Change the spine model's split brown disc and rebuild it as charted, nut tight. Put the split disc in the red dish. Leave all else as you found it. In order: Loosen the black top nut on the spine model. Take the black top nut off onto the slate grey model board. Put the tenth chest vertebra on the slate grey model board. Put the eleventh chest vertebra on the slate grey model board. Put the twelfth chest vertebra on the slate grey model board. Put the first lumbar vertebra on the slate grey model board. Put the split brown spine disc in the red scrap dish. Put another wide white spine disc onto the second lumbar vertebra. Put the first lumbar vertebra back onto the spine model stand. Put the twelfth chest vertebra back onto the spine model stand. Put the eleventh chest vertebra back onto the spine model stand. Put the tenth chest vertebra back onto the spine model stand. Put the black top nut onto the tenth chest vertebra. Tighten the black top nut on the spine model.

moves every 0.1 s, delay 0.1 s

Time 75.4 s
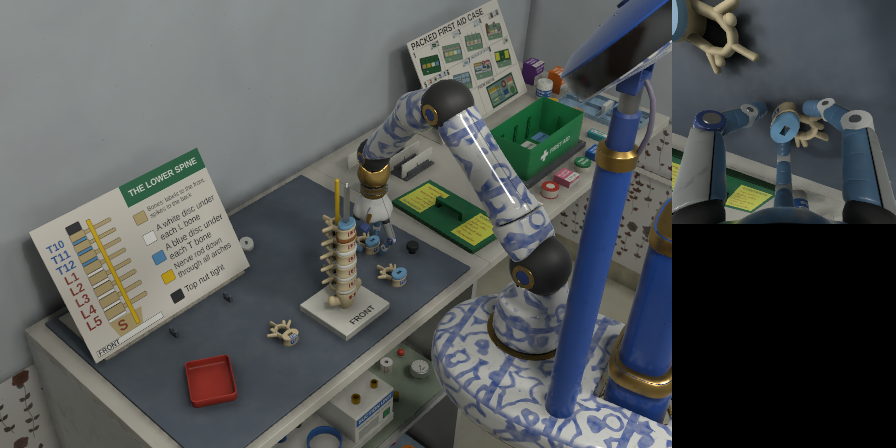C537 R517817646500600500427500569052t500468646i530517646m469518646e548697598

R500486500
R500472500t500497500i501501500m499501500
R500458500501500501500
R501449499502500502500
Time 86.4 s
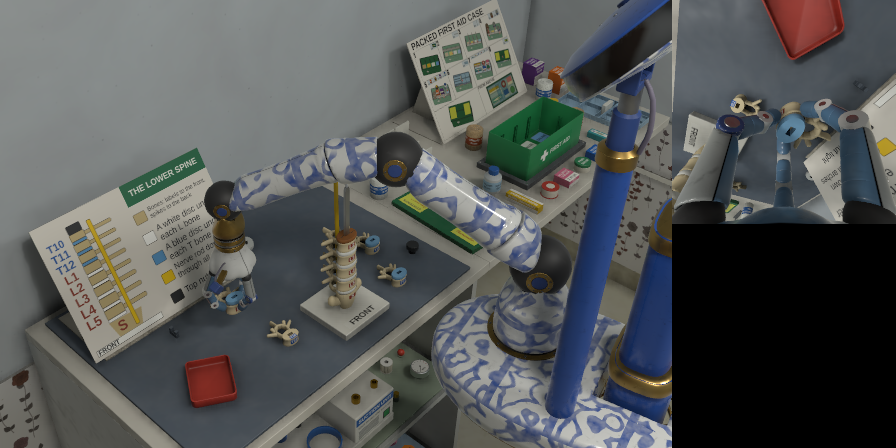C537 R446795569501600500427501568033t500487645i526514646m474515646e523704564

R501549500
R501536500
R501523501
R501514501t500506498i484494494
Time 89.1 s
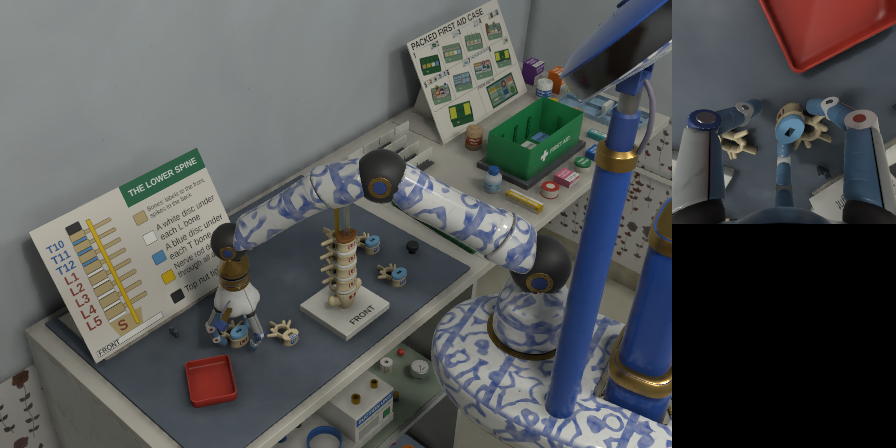C537 R446815569500600500427500568058t500464646i532519646m468519647e517714565

R501451499502500501500
R501446499503500502500
R502444499503500503500
R501443499503500503500
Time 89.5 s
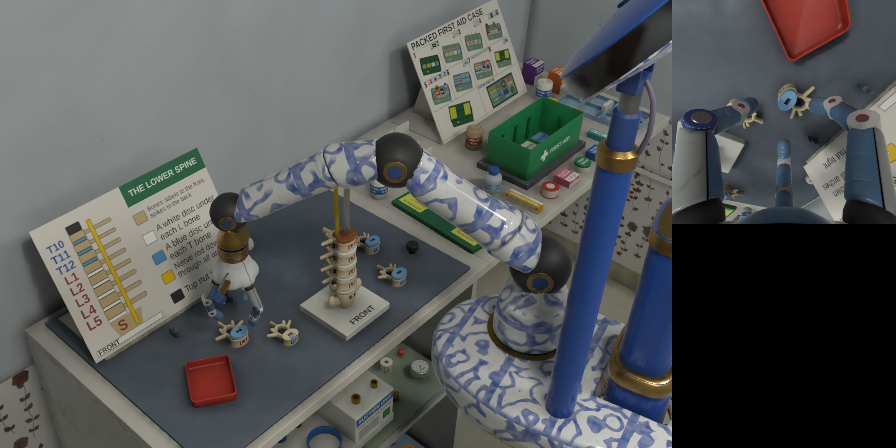C537 R446797569498600502427497568065t500459646i535520646m465520647e523704563

R501443499503500503500
R502444499503500503500
R504445500503500502500
R508445502503500503500
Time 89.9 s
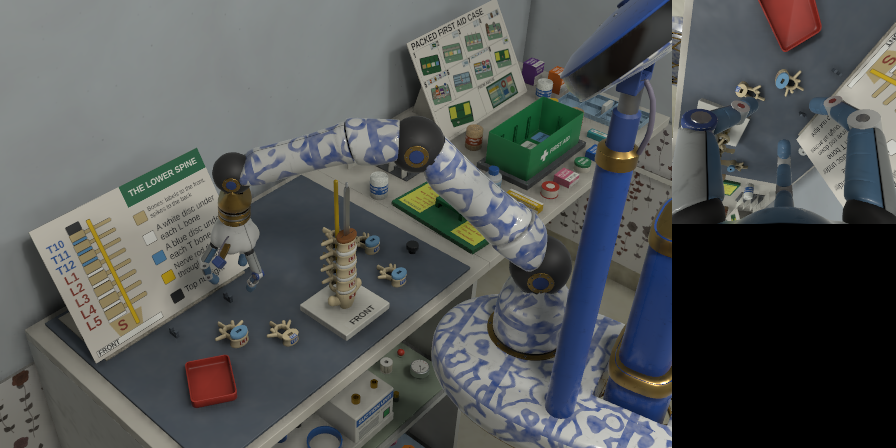C537 R447773568493600507427490568066t500459646i535520646m465521646e531694561

R513446503503500503500
R519448506504500503500
R524451508504500503500
R530456511504500503500
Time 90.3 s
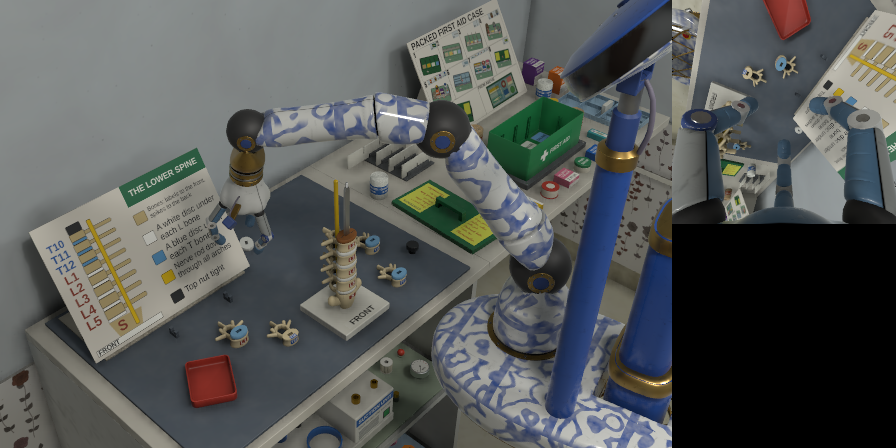C537 R453748570487598512428482567066t500459646i535521646m465521646e541686559

R537461513504501504500
R542467516504501504500
R546473517504500503500
R549480519504500502500
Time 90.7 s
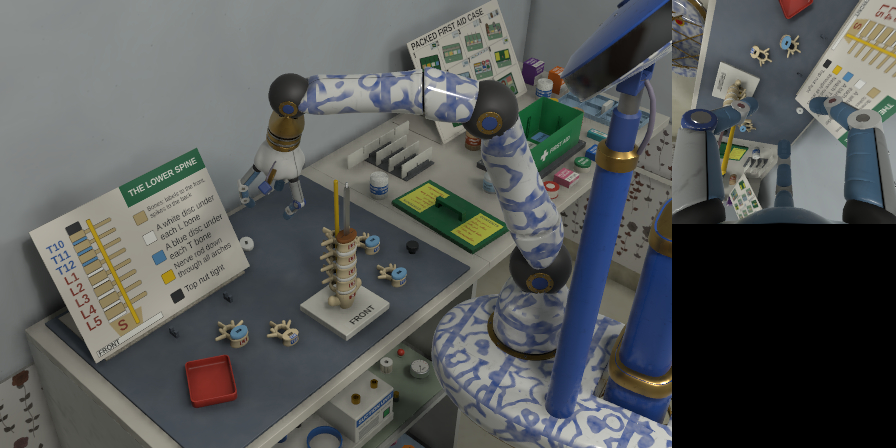C537 R469732576480596518430474566066t500459646i535521646m465521646e559676557

R552487519503500502500
R553492520503500503500
R554496521503500502500
R548499519502500501500
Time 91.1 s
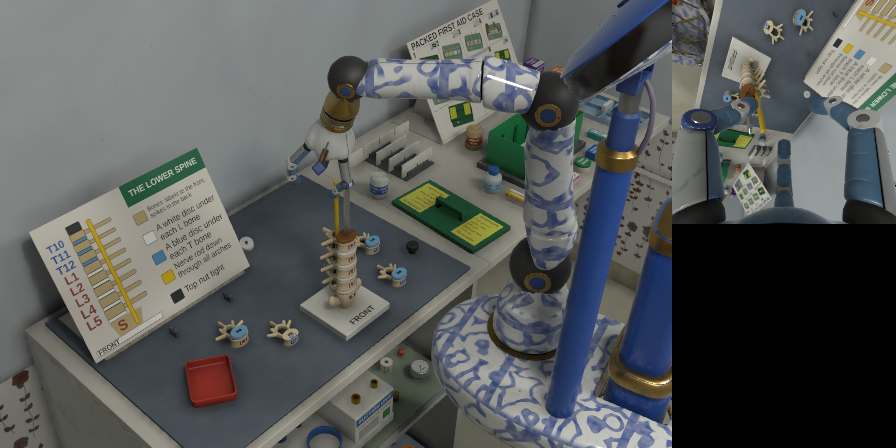C537 R488727584476595522431468565066t500459646i535521646m465521646e582670553

R537500515502500501500
R524500510
R511500504
R502501501500501499500
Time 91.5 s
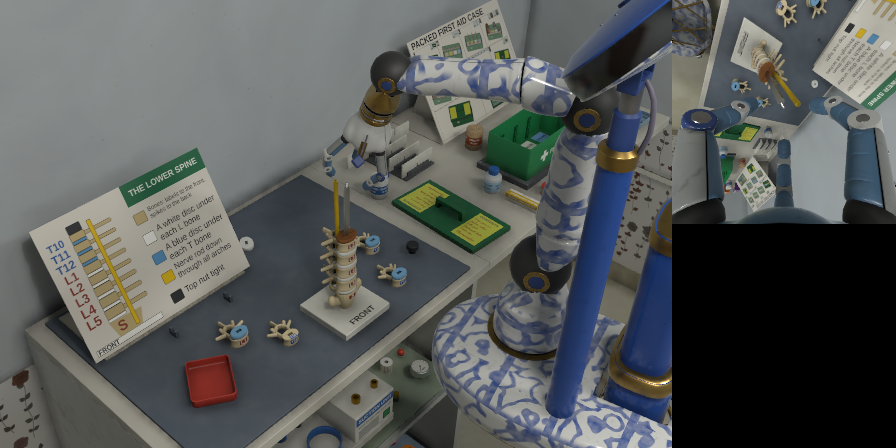C537 R504726590473593525432464563066t500459646i535521646m465521646e598670549

hold
hold
R500513500
R500529500
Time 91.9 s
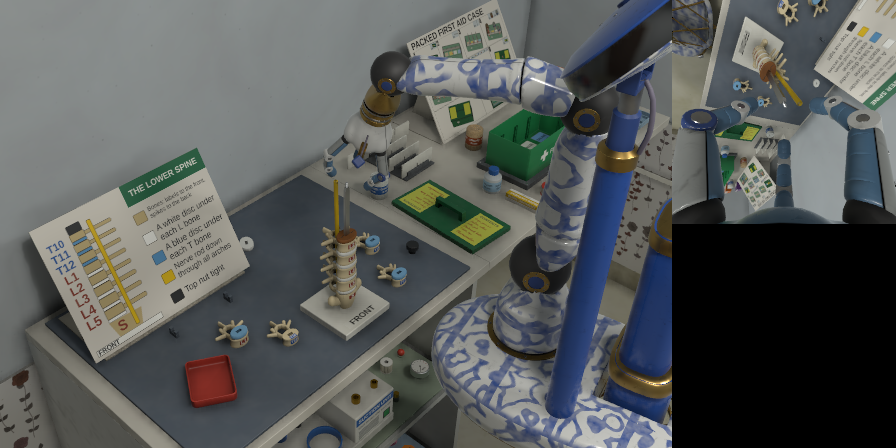C537 R505727591474593525432464564066t500459646i535521646m465521646e598670549

R500543500
R501551500
R501555500
R501555500
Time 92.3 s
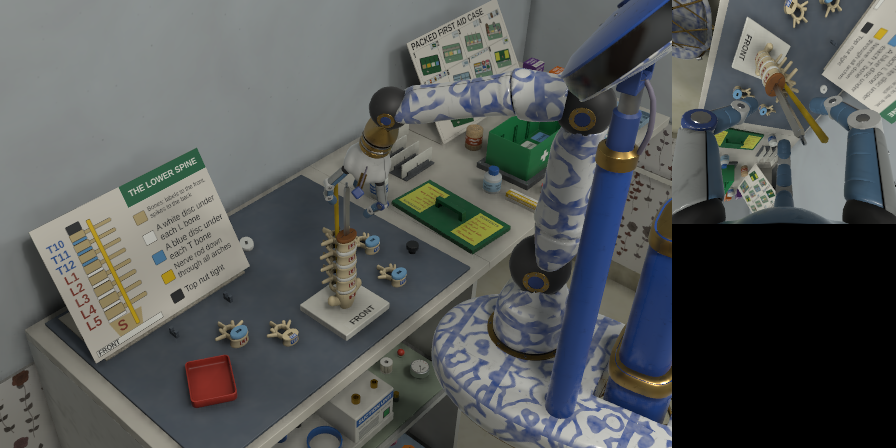C537 R505746591475593525432464564066t500459646i535521646m465521646e596670549

R501549500
R501541499
R500530499
R500520500
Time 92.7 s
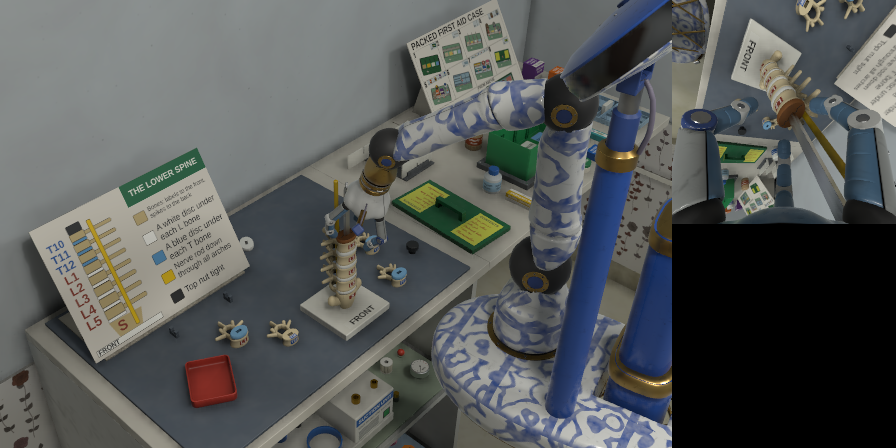C537 R505766591475594525432465564066t500459646i535521646m465521646e589669552

R501510500
hold
hold
Rt500502500i498499500m502498500
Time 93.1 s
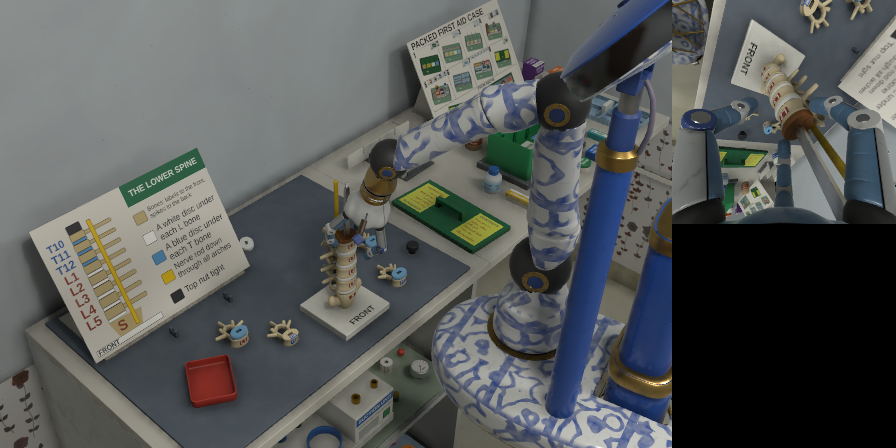C537 R505770591474593525432464564066t500459646i535521646m465521646e587670553

Rt500505500i496498500m504497500
hold
Rt500505500i496498500m504498500
Rt500505500i496498500m504498500
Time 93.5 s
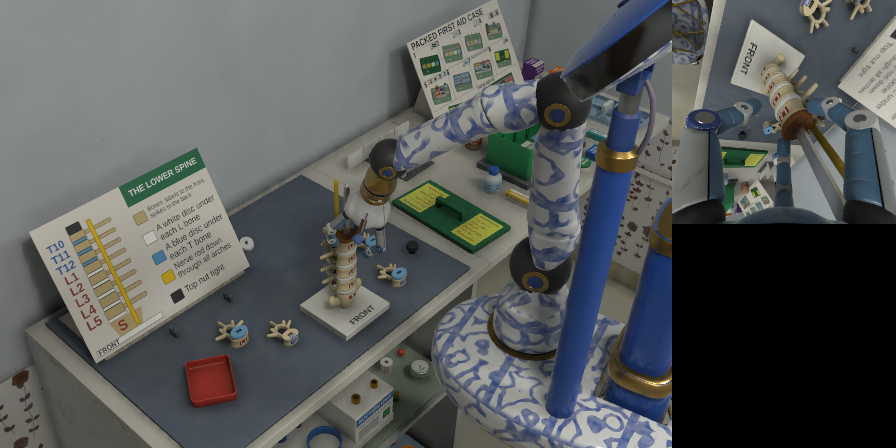C537 R505770591474593525432464564058t500463646i532519646m468518647e587670553

Rt500502499m504498499
Rt500504499i493496498m508496498
Rt500506498i489494496m511494496
Ri489494497
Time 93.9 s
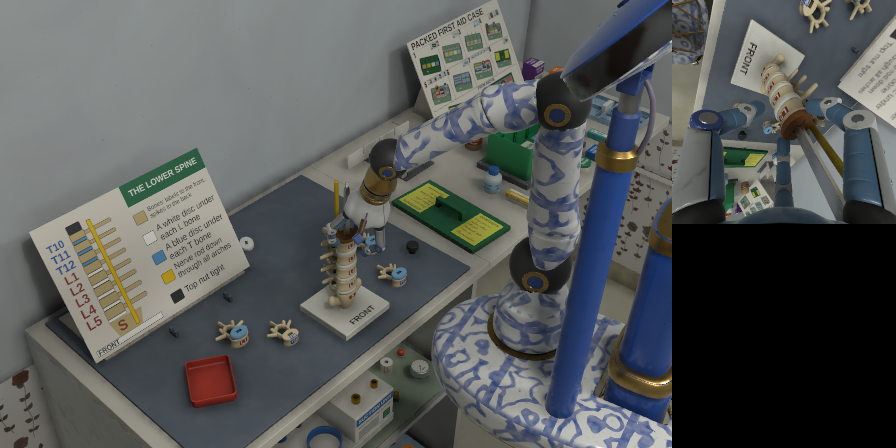C537 R505770591474593525432464564053t500468646i531518646m470517646e587670553

Rt500503499
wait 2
R499499501t500498500i492497498m508498498
R498496502t500499500i491496497m510497498
R498485502i490496497
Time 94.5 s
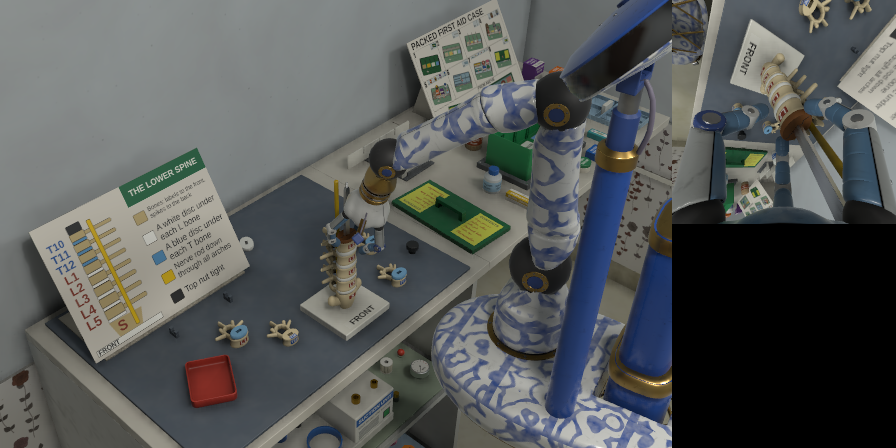C537 R504769591474593525432464564048t500472644i531516646m470514646e587670553

R499472501t500501500
R500462500i490498498
R500456500
R499454500
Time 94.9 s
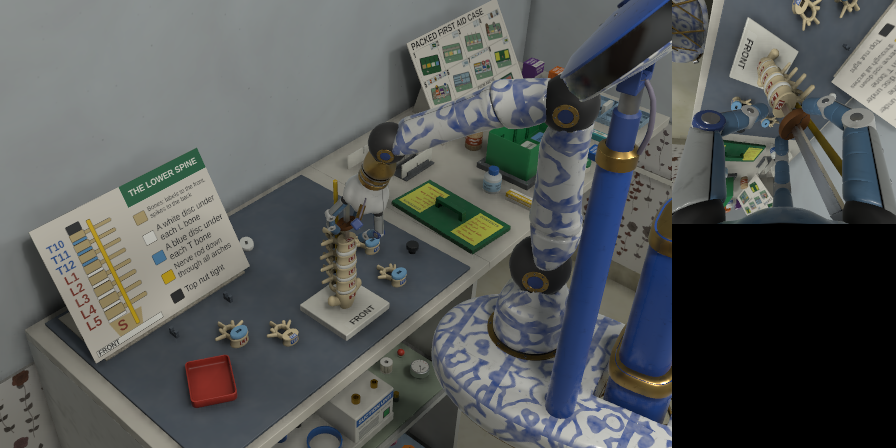C537 R504761592474593525432464564048t500471644i531514645m470513646e591669551

R499454500
R499455500
R499455500
R499461500
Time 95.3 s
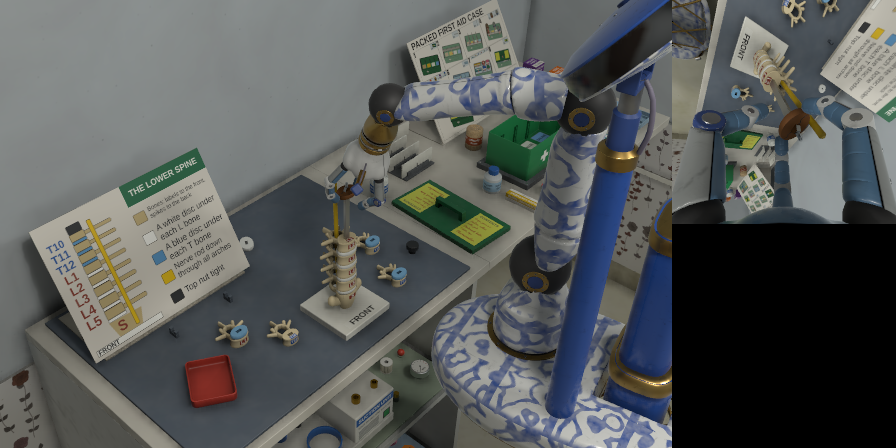C537 R504742591474593525432464564047t500472644i531514646m470513646e596670549

R500469500
R500483500
R500494501
hold
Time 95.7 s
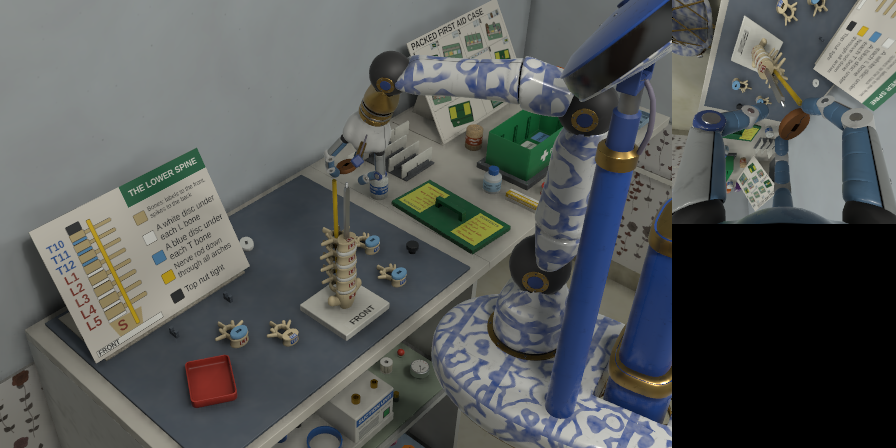C537 R504726591474593525432464564047t500472644i531514646m470513646e597670549

hold
hold
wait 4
R489500492499499499500
R478500482498499499500
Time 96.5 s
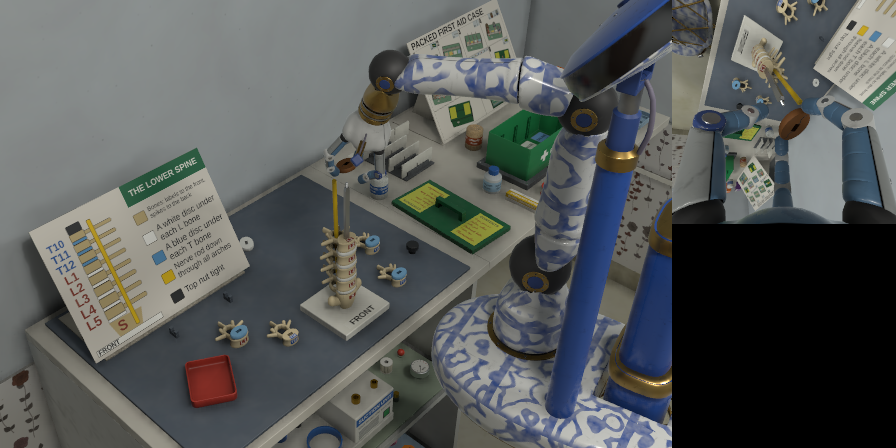C537 R504726592474593525432464564047t500472644i531514646m470513646e597670549

R467500474498498498500
R461500470497498497500
R458502468497498497500
R457505467497497497500
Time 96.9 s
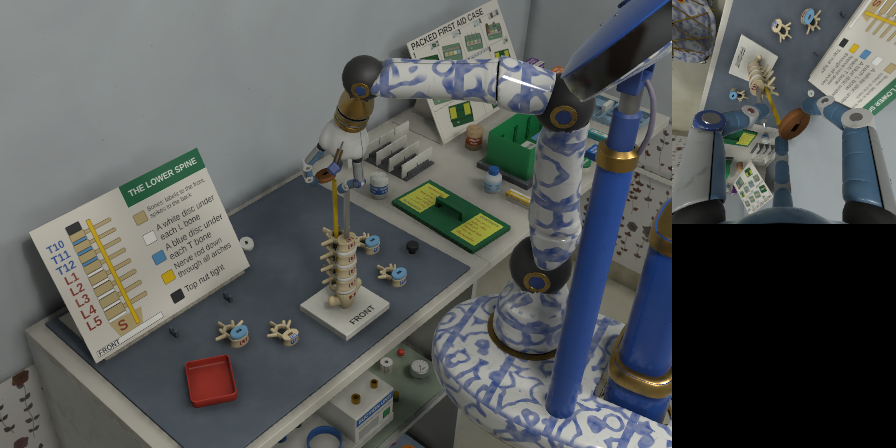C537 R492726581477595521429469564047t500472644i531514646m470513646e586670552

R458507467496497497500
R459510468496497496500
R459514468496497496500
R460518469496497497500
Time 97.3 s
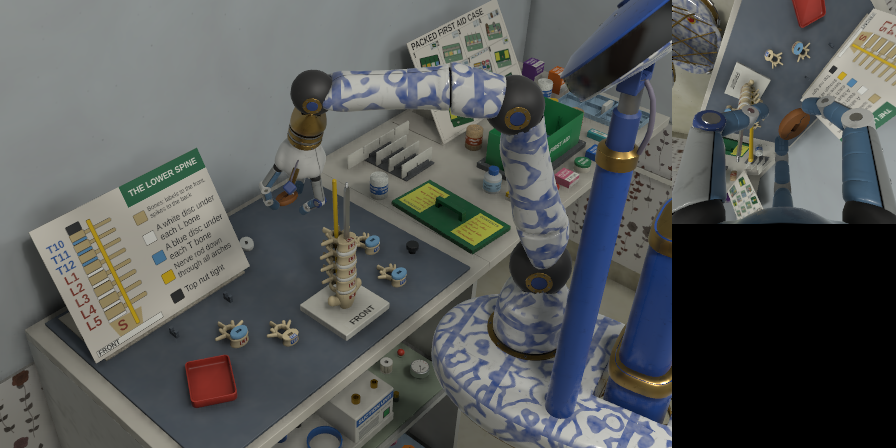C537 R474729567482597516425476562047t500472644i531514646m470513646e566673555

R462522471496496497500
R464526472496496496500
R465531474496497496500
R468535476496497496500
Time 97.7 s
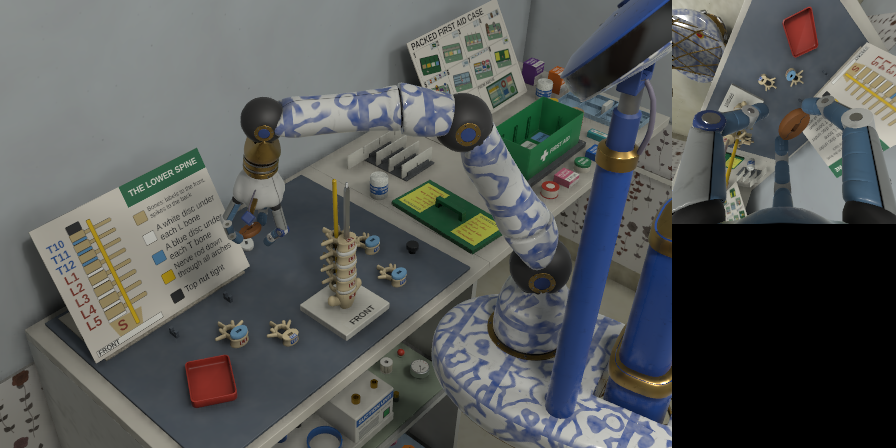C537 R458738554488599510421485560047t500472644i531514646m470513646e546682555

R472539479496496496500
R475542481496496496500
R478545484496497496500
R481547486496497496500
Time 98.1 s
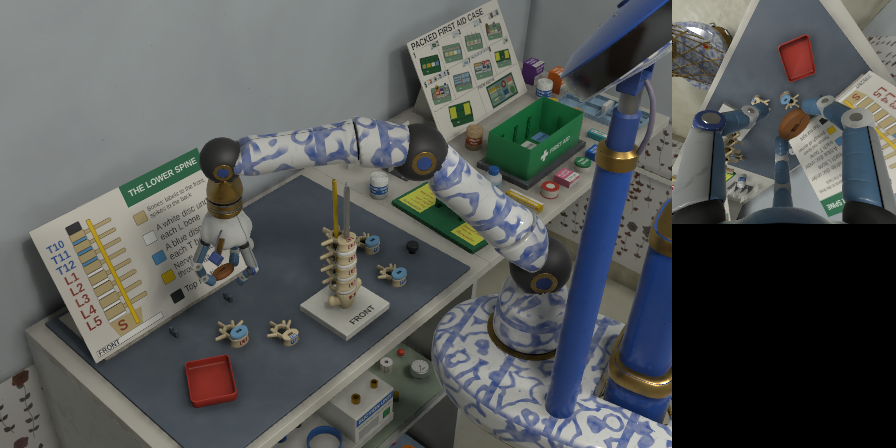C537 R447752546495600504418493557047t500472644i531514646m470513646e530695553

R485550489497497496500
R488551492497497496500
R490551494497497496500
R493552496497497496500
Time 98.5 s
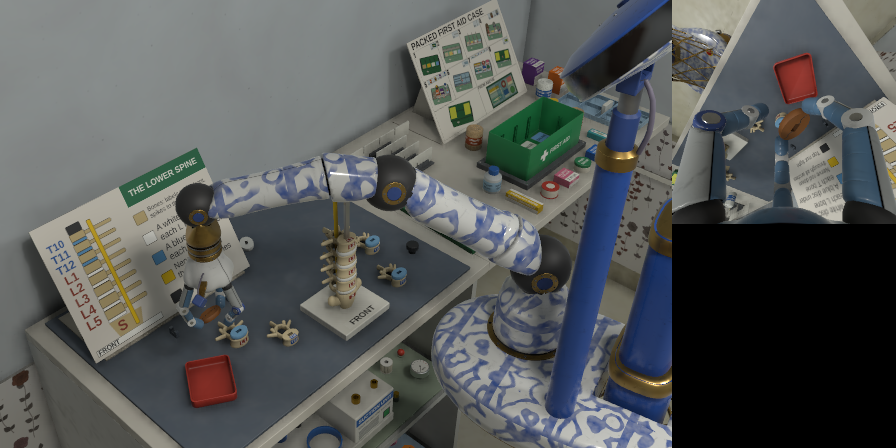C537 R440775539503600499415503553047t500472644i531514646m470513646e518709551

R495552497497497497500
R497551499497498497500
R499542500498498497500
R499530500
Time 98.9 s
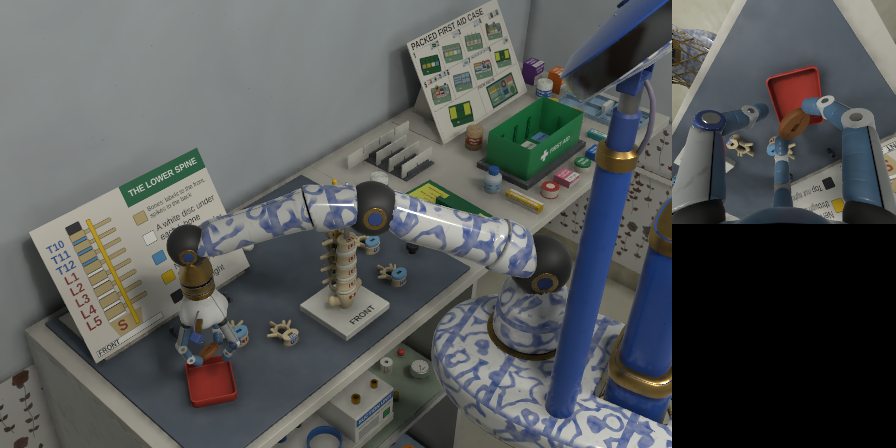C537 R437797538509599495414510549047t500472644i531514646m470513646e512723551

R500515500
R501505500500500500500
hold
hold
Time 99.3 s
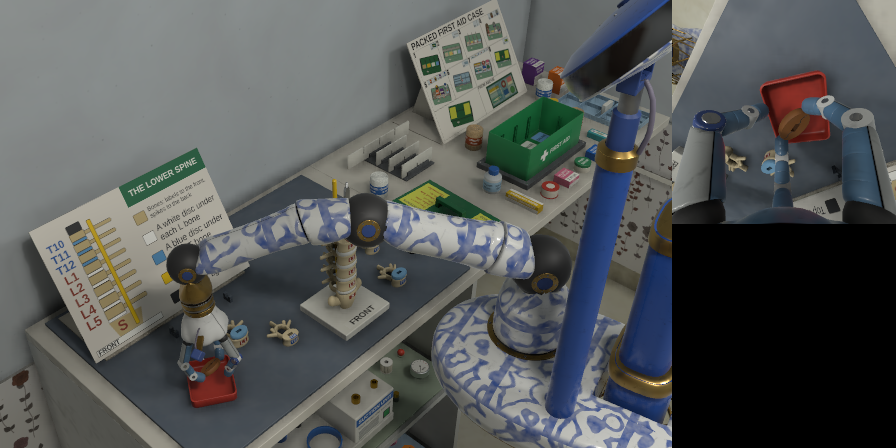C537 R437806538511599495413512548047t500472644i531514646m470513646e510728551

hold
hold
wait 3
R500508502499501500500
R500516503499502500500
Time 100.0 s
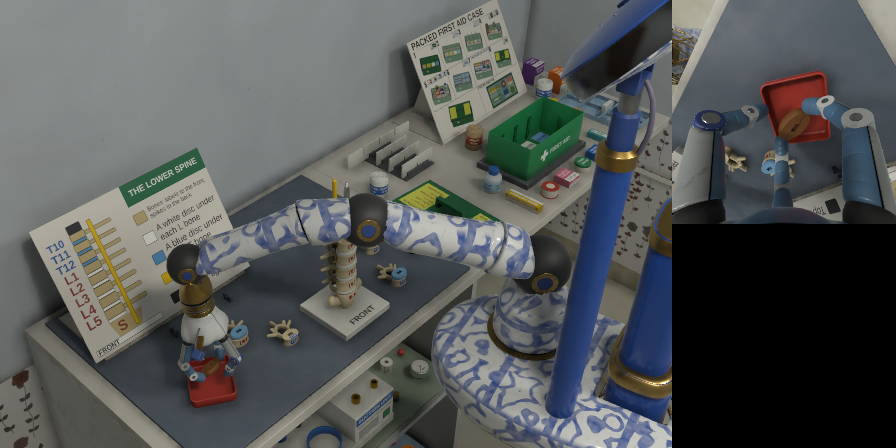C537 R437806538511599494413512548047t500472644i531514646m470513646e510728551

R500519502500502500500
R500515501
R500509500t500496501i494501499m506500499
Rt500490502i502505500m498505500
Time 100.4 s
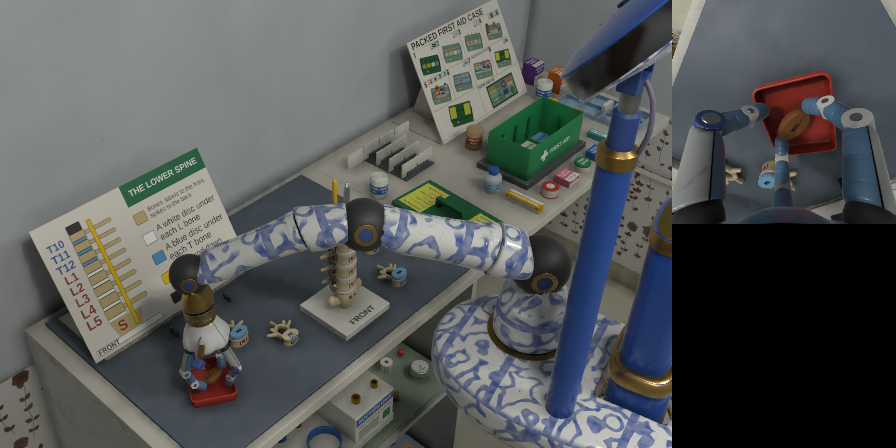C537 R437813539511599494414512550047t500472644i531514646m470514646e509731552

Rt500486502i506508501m493508501
Rt500489501i507507501m493507500
Rm494505500
Rm497502500
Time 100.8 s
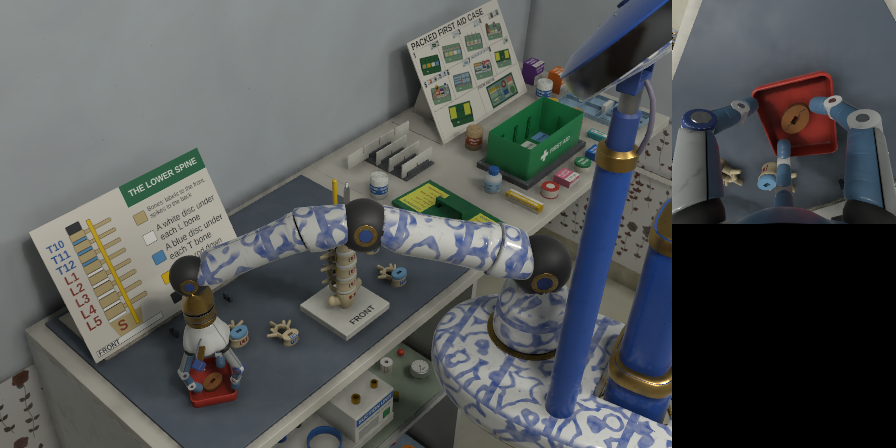C537 R437814539511599494414512550068t500458646i536521647m464521646e509731552

Ri501501500
hold
hold
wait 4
R500486500
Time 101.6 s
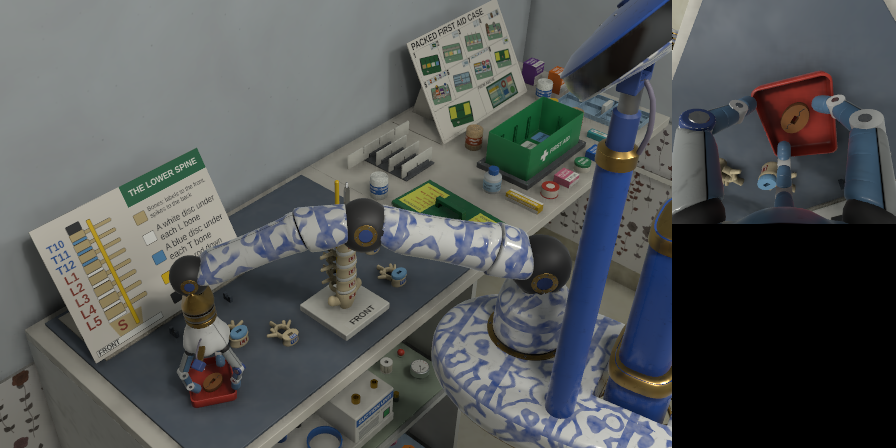C537 R437814539511599494414512550071t500457646i538522647m462522647e509731552

R500472500500502500500
R500460501499508499500t500504499i495497499m505497499
R500457502499515498500t500501500i499499500m501499500
R501458506499518497500t500503500i496497500m504497500
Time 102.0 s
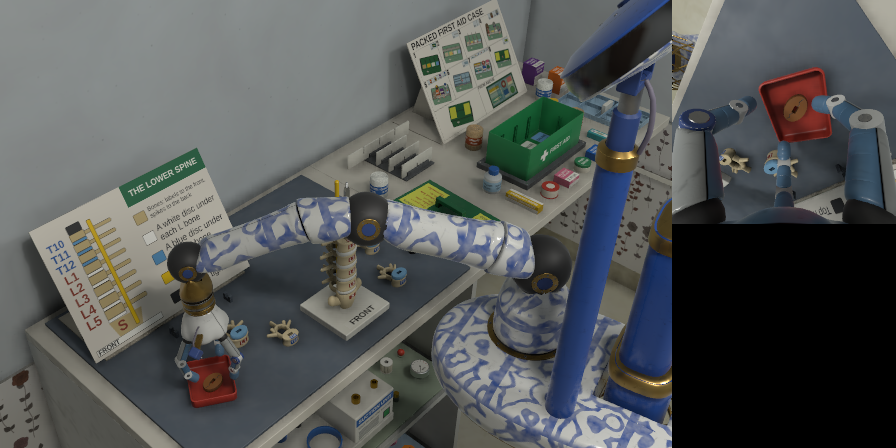C537 R437803539510599493417513554070t500458646i537522646m463522646e510727552

R502461509498519497500t500499501i501501501m499501501
R503465514497519498500i501501500m499501500
R504469518497519498500
R506475522497519497500t500499500
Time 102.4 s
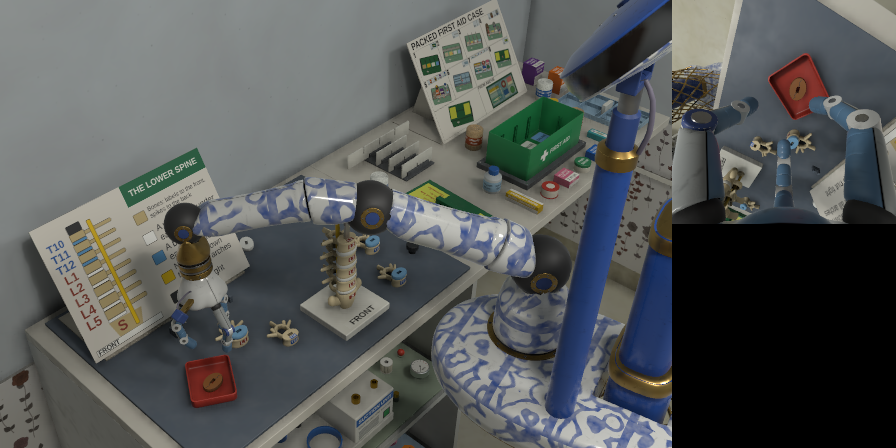C537 R438787542511599487435517574067t500458647i536521647m464521647e512721555

R508479527497519497500
R509483531497518498500
R511487535497518498500
R512492539496519498500
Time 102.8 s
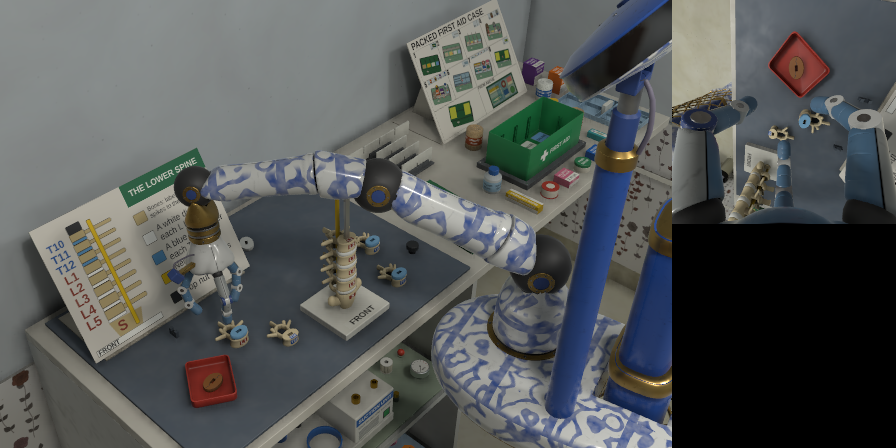C537 R440778551510598481455522587069t500458647i537521646m464521646e516715562

R513496542496519499500
R514498545496518499500
R514499547496518499500
R514499547496518499500
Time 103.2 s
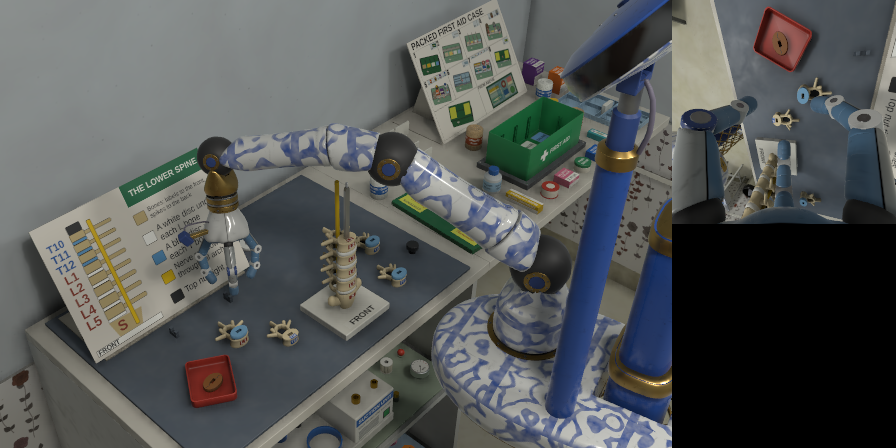C537 R445775568505596473481527594069t500457647i537521646m463521646e522708572

R515499547496518500500
R515500547496519500500
R515499547496519500500
R514499547496519501500
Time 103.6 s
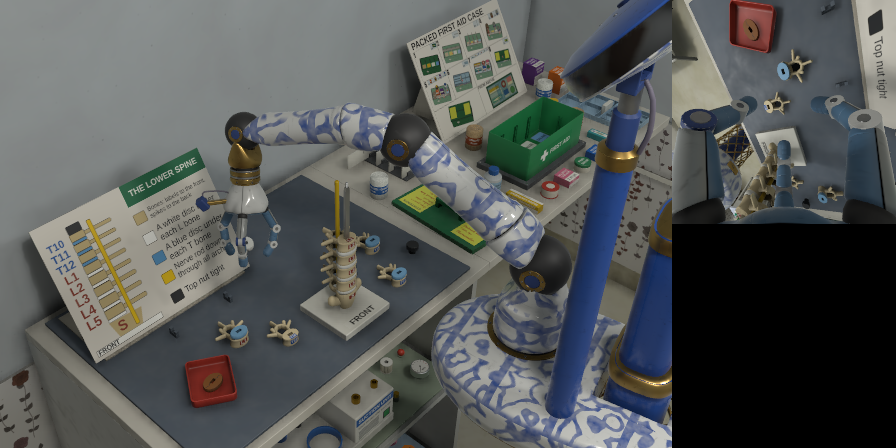C537 R451775587498594467506533594069t500457647i537521646m463521646e529705582

R515500547496518501500
R515500548496518501500
R515500548496519502500
R515500547496519502500
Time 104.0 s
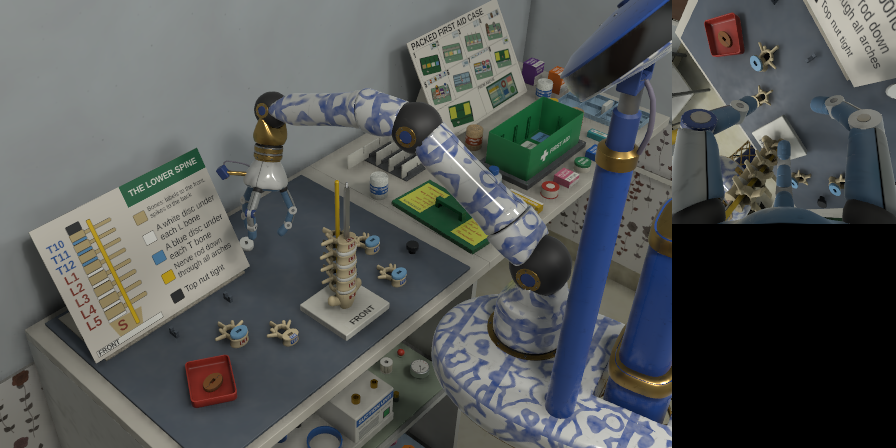C537 R457775610486592463534540585069t500457647i537521646m463521646e535705592

R516500547497518502500
R515501547497518503500
R513503546497519503500
R509508541497519504500
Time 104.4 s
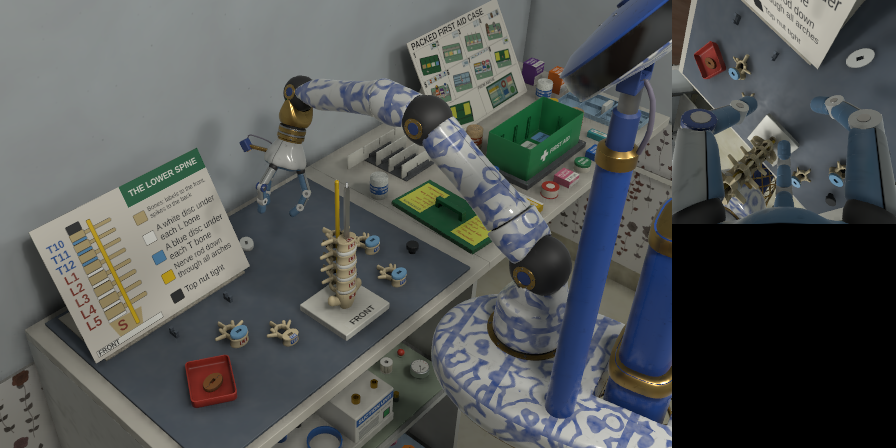C537 R463775630473589463554546571069t500457647i537521646m463521646e540706600

R505515535497518504500
R500523528497518505500
R494530523497518505500e507510514
R488537516497518506500
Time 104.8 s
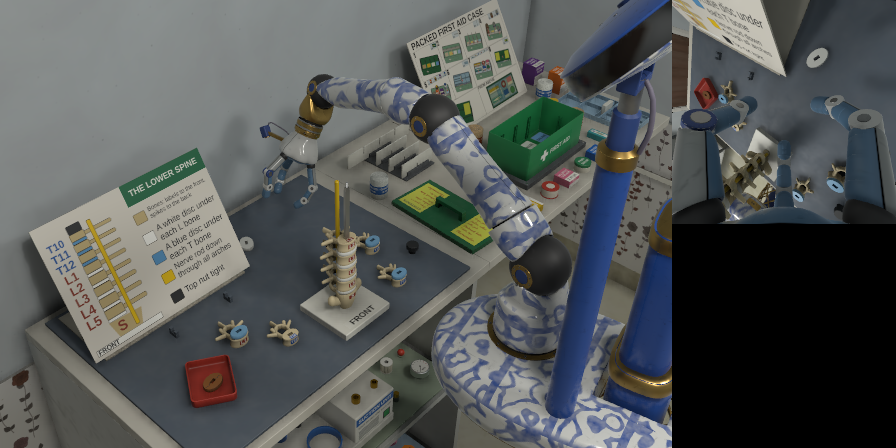C537 R465779644460586468567551554069t500457647i537521646m463521646e544710607

R484542511497518506500
R479542507498517506500
R474538504498515506500
R470532500499512506500
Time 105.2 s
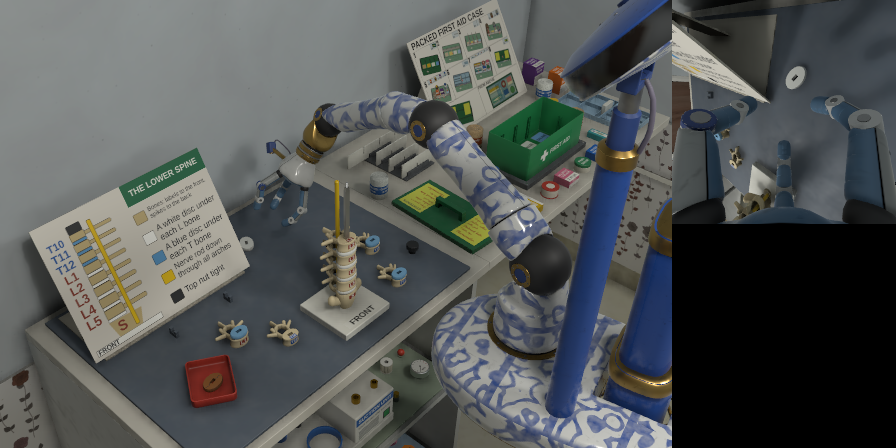C537 R458797652445580476574560530069t500457647i537521646m463521646e544716612

R468526498500509505500
R470519497500507504500
R474513497500505503500
R484506498500503502500
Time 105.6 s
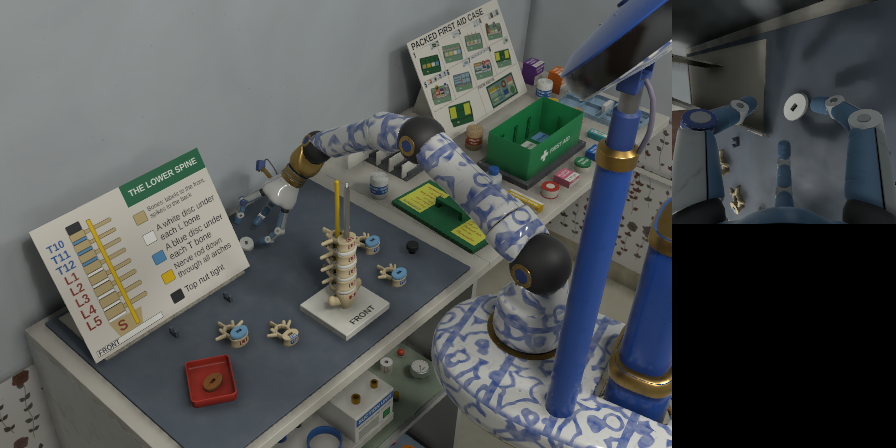C537 R445808652437576483573565519069t500457647i537521646m463521646e539726612

R494502498
hold
hold
R496504498501499501500
